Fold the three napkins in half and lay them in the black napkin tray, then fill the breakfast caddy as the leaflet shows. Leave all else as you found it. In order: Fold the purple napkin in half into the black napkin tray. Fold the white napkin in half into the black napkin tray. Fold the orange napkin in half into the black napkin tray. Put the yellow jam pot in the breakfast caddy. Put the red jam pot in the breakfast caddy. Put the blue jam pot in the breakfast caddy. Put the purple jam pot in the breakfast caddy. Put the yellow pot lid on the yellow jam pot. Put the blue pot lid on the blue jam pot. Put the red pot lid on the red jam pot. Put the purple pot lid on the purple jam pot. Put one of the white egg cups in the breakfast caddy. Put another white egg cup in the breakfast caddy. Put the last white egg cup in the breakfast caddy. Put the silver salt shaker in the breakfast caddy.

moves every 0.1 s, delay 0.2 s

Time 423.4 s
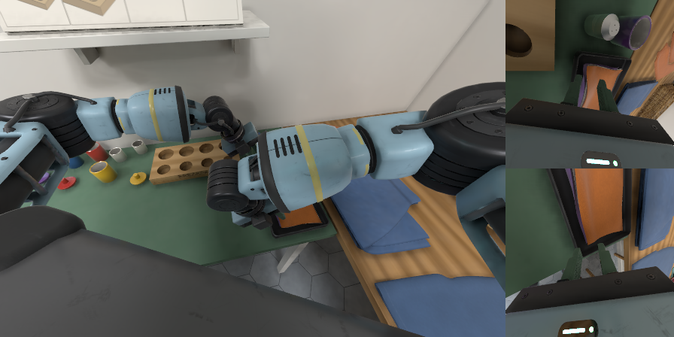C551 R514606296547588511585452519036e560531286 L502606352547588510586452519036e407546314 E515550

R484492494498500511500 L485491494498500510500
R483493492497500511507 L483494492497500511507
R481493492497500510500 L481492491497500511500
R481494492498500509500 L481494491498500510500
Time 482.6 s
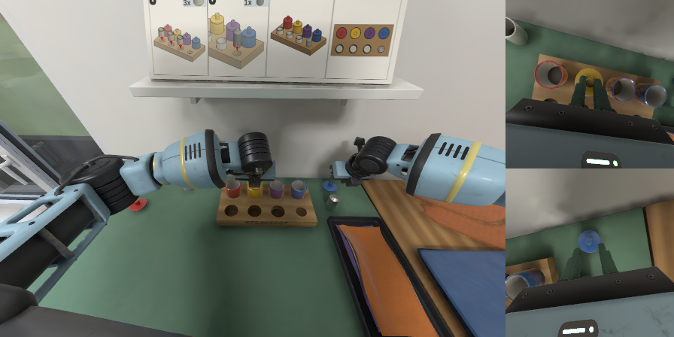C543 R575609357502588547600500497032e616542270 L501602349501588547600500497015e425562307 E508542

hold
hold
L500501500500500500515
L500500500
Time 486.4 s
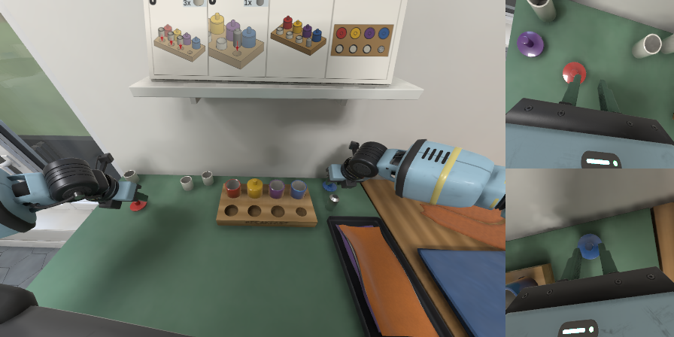C543 R575616361502588547600500497032e613546273 L404611337501588547600500497033e356550252 E508542

R500506504 L490503500
hold
R500500500
hold
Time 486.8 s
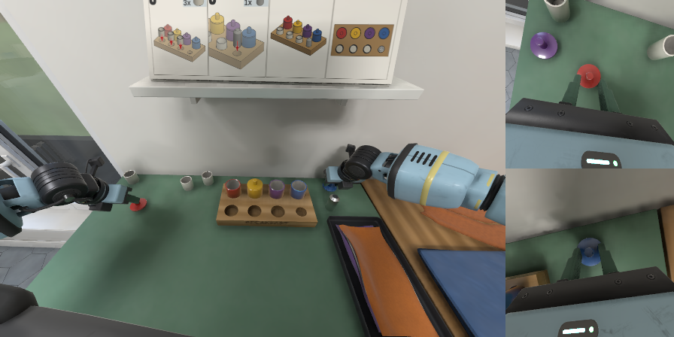C543 R575620363502588547600500497032e611549274 L397613337501588547600500497033e355548249 E508542

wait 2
R500500500500500500496
hold
R500500500500500500496
hold
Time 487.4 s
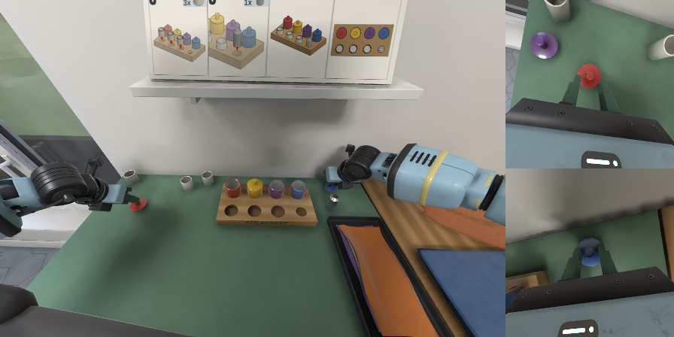C543 R574620364502588547600500497028e611549274 L397613337501588547600500497033e355548249 E508542

R500500500500500500496
hold
R500500500500500500496
L500501500
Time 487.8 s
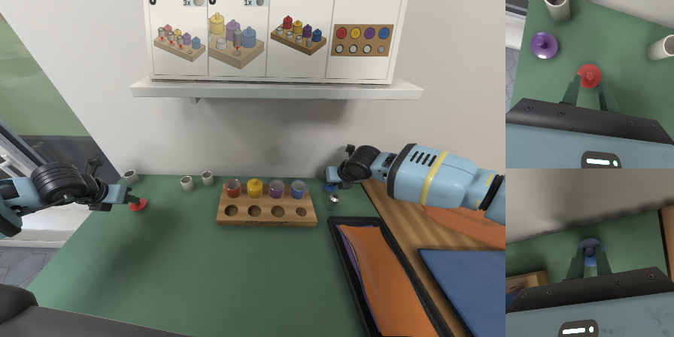C543 R574620364502588547600500497020e611549274 L397613337501588547600500497033e355548249 E508542

R500500500500500500496
hold
R500500500500500500496
hold
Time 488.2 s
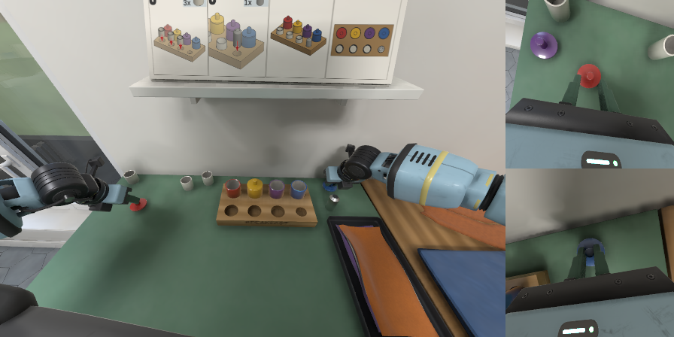C543 R574620364502588547600500497015e611549274 L397613337501588547600500497033e355548249 E508542

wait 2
R500491500
R500482499e503488498
R499478499e503486498
R499480499e503488497
R498480498
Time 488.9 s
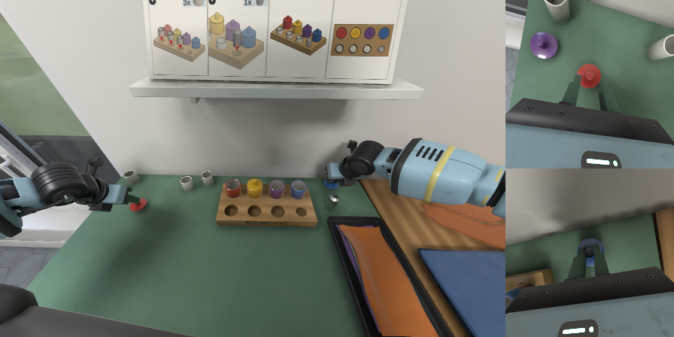C543 R574615363502588547600500497015e612546274 L397613337501588547600500497033e355548249 E508542

R496479496
R494480494
R492481493
R490484492
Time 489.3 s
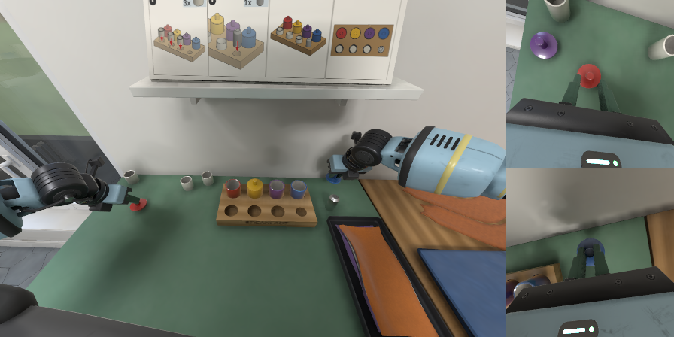C543 R573606362502588547600500497015e613542273 L397613337501588547600500497033e355548249 E508542

R488488491
R481491490
R473495489e494493504
R465496487e489493508
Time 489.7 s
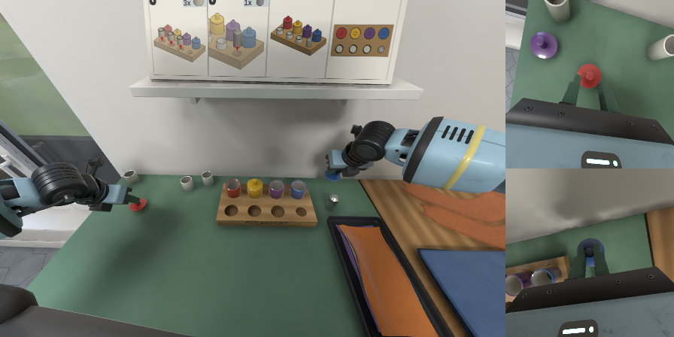C543 R568599358502588547600500497015e614538272 L397613337501588547600500497033e355549249 E508542

R460496487e486494510 L500501501
R462497489e484496511 L500503502
R468499491e485498510 L500505502
R475500493e489498507 L500506503
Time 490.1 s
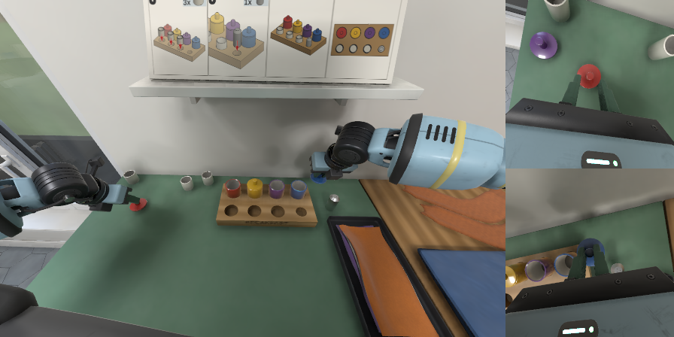C543 R553598352502588547600500497015e609535275 L397614337501588547600500497033e355548249 E508542

R481502495500500501500e491501506 L500508503
R485502497e492500505 L500508504
R487503497 L500508505
R490504497 L500509505
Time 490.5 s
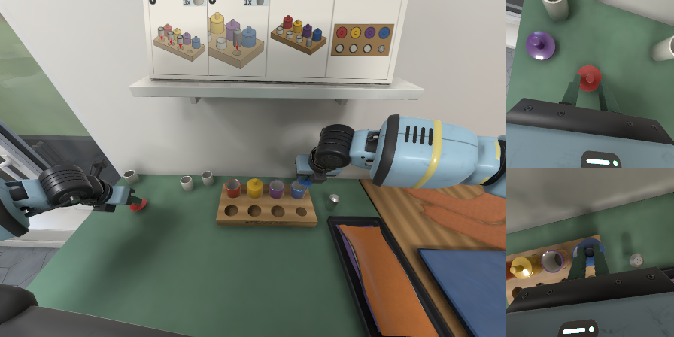C543 R542598350501588547600500497015e603535279 L397617339501588547600500497033e355550251 E508542

R494504498 L500509504
R497503499 L500505502
hold
hold
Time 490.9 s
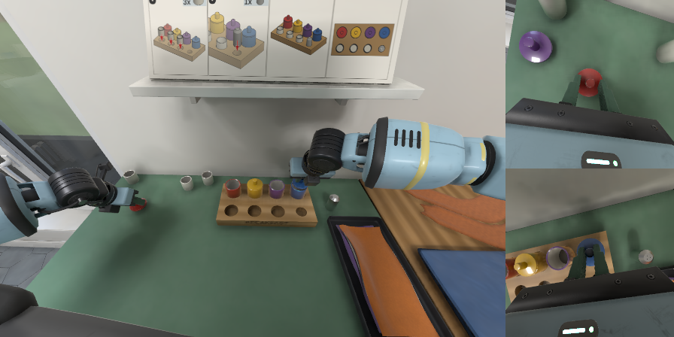C543 R539599348501588547600500497015e601535280 L397620341501588547600500497033e356551253 E508542

hold
R500500501
hold
R500501501
R500501501
R500502500
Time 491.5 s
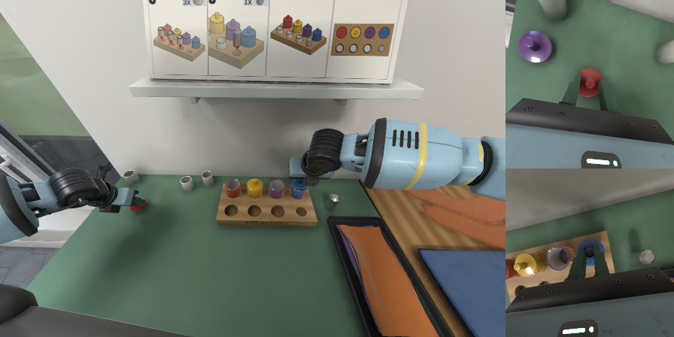C543 R538600349501588547600500497015e600536281 L397620341501588547600500497033e356552253 E508542

R500503500
R500504500
R500504500
R500505500
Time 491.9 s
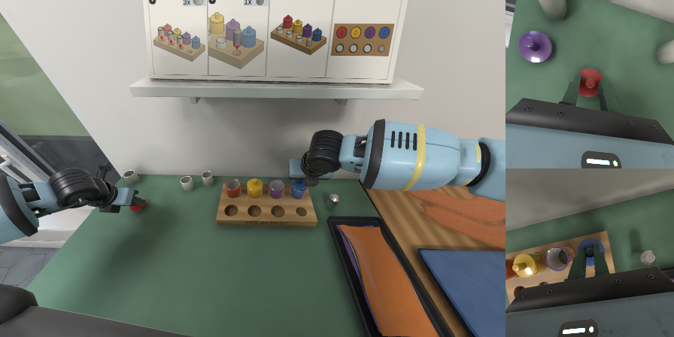C543 R538601349501588547600500497015e600536281 L397620341501588547600500497033e356552253 E508542

R500505500
R500503500
hold
hold
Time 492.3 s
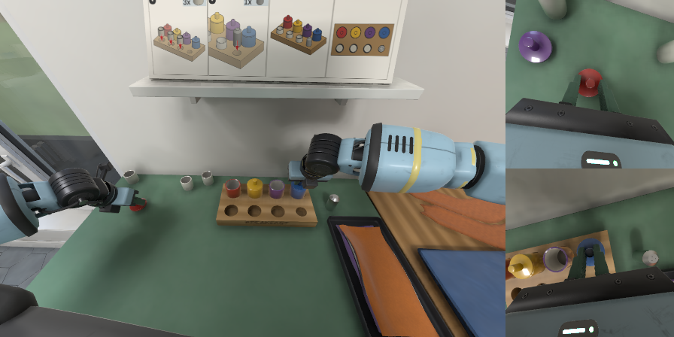C543 R538603349501588547600500497015e600537281 L397620341501588547600500497033e356552253 E508542

L500501500500500500496
hold
L500500500500500500496
L500500500500500500496
hold
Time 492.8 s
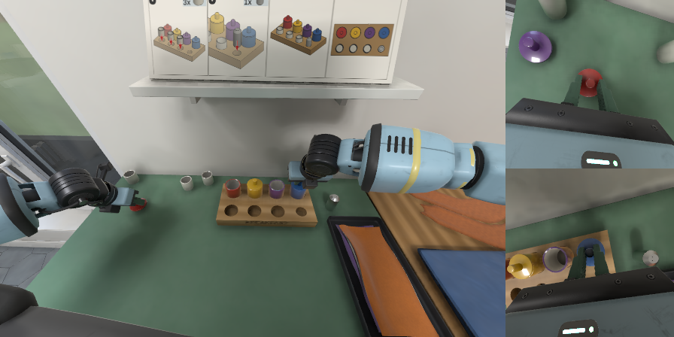C543 R538603349501588547600500497015e600537281 L397620341501588547600500497028e356552253 E508542

L500501500500500500496
hold
L500501500500500500496
hold
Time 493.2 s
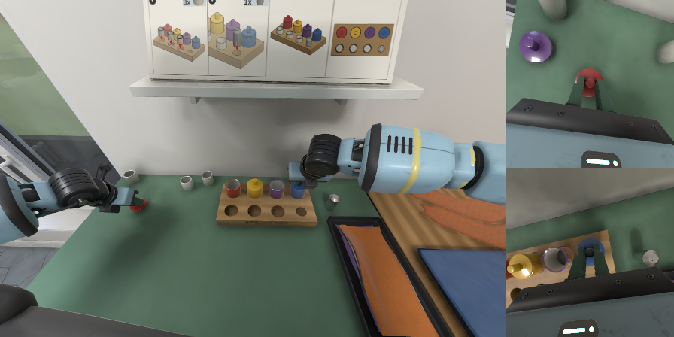C543 R538603349501588547600500497015e600537281 L397620341501588547600500497021e356552253 E508542

L500501500499500500496
hold
L500501500500500500496
hold
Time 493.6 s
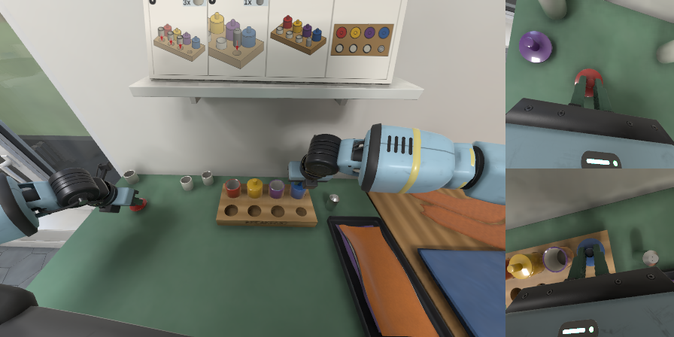C543 R538603349501588547600500497015e600537281 L397620341501588547600500497015e356552253 E508542

hold
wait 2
R500500500500500500515
hold
hold
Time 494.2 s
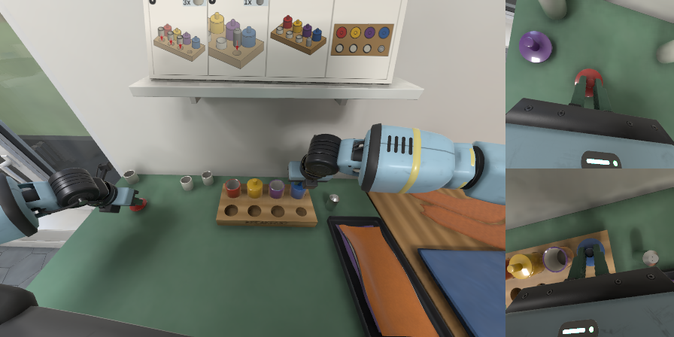C543 R538603349501588547600500497015e600537281 L397620341501588547600500497015e356552253 E508542

hold
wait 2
R500493497 L500492500
R500488493500500500503 L501484500
R500487490 L502480501
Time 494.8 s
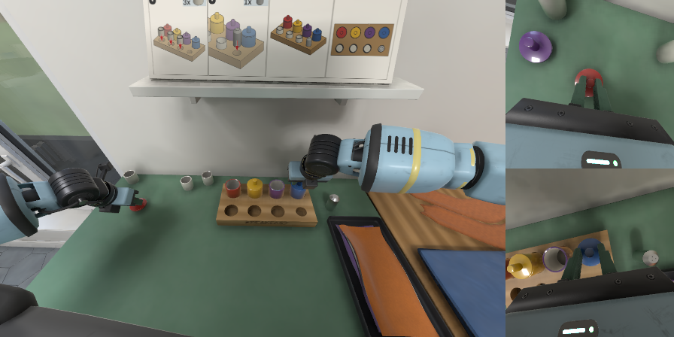C543 R538603349501588547600500497030e600537281 L397620341501588547600500497015e356552253 E508542

R500492490 L503482500
R502496491 L507483501
R506500491500500500503 L513485501
R511502490 L522486502
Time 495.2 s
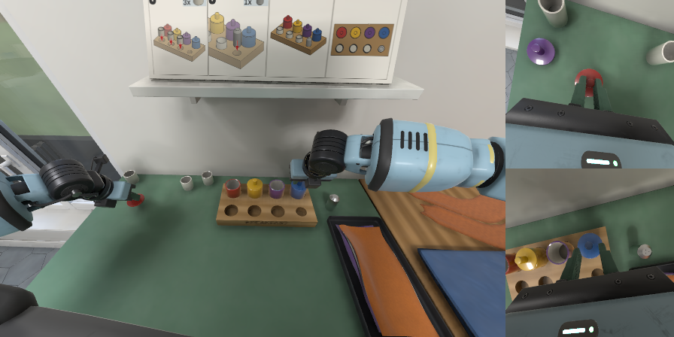C543 R538598345501588547600500497033e602535280 L398613341501588547600500497015e356550252 E508542

R515503489e514496490 L529486502
R518503490 L534487502
R520502490500500500504 L537488503e511505524
R521504490 L538491503e514506527
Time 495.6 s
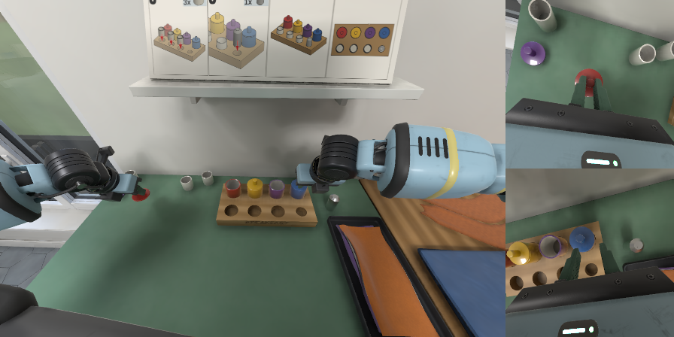C543 R543599341501588547600500497036e607534276 L407607341501588547600500497015e357551256 E508542

R520504493 L537492503e515506527
R518504495 L537494503e517505528
R515503496500500500503 L538494504e520506529
R513503498 L540494504
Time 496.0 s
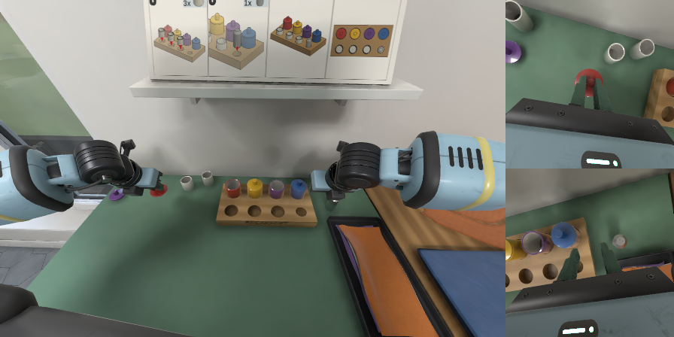C543 R552600337501588547600500497040e615535270 L423602342501588547600500497015e363554268 E508542

R511504499 L541495504
R510504499 L542496505
R509503499 L542496505
R509504499 L541496505
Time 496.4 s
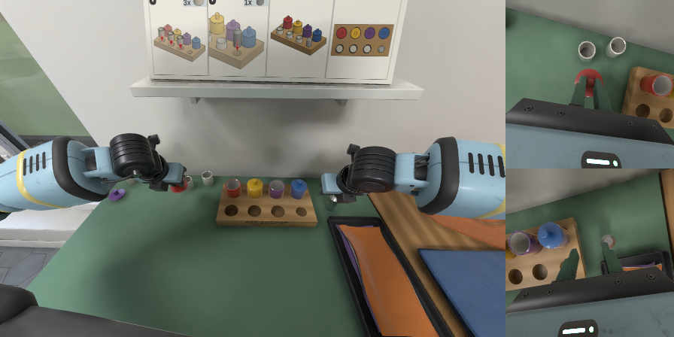C543 R558602336501588547600500497043e619536267 L441600344501588547600500498015e373557281 E508542

R509504499 L539497505
R508504499 L536499505
R508504500 L533499504
R507504500 L529499504
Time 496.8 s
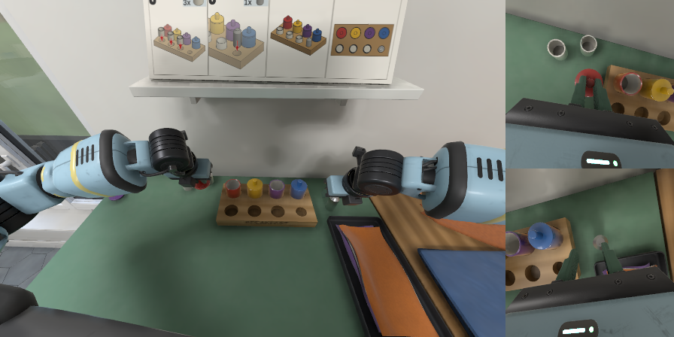C543 R562603335501588547600500497043e621537264 L459598346501588547600500498015e387559293 E508542

R506504500500500500503 L526501503
R505504500 L524502503
R505504500 L522503503
R505505499 L519504503
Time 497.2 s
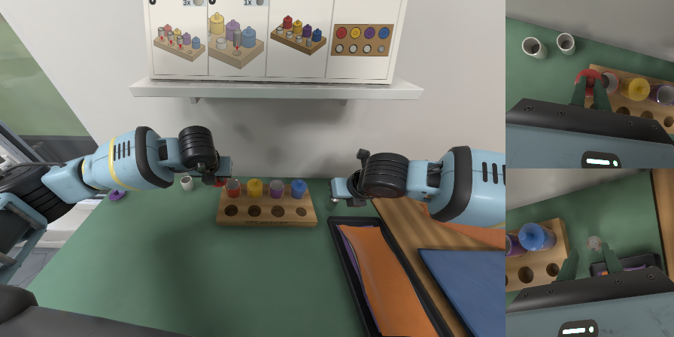C543 R565605335501588547600500497043e623538263 L472598348501588547600500498015e399560300 E508542

R503505499 L516504503
R501502500 L510503502
hold
R500500500
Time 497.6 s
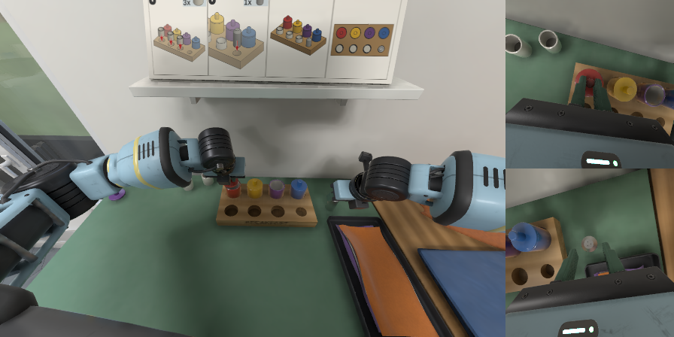C543 R567607335501588547600500497046e624539262 L481600350501588547600500498015e407561303 E508542

hold
hold
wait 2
L499501500
L499502501
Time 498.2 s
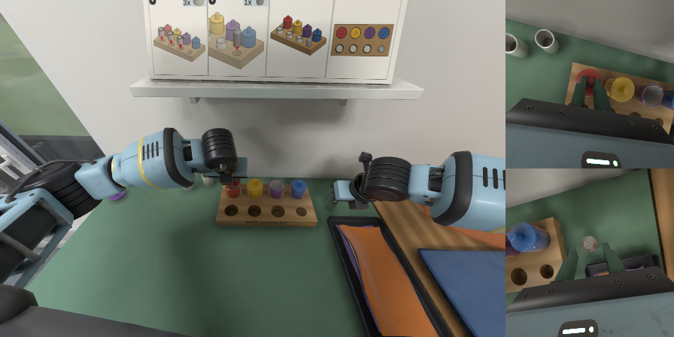C543 R567607335501588547600500497046e624539261 L482600350501588547600500497015e408561303 E508542

L500502501
L500503500
L500504499
L500504500
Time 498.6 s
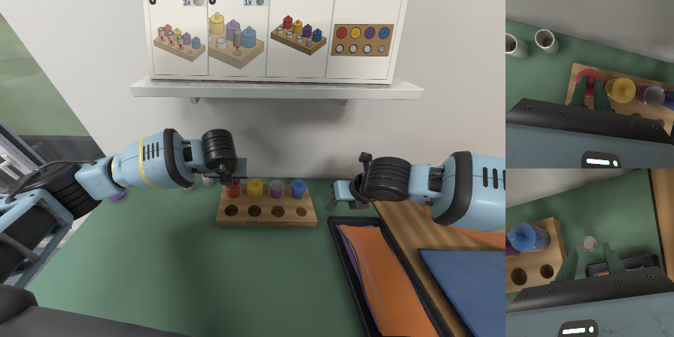C543 R567607335501588547600500497046e624539261 L481601350501588547600500497015e407562303 E508542

L500505500
L500505500
L500503500
hold
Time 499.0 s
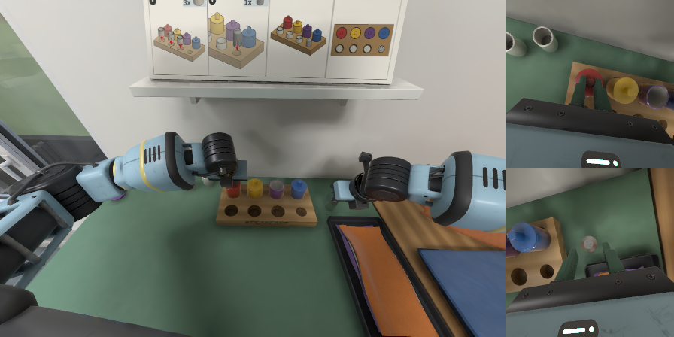C543 R567607335501588547600500497046e624539262 L481603350501588547600500497015e407563303 E508542

hold
L500501500500500500515
L500500500
hold
hold
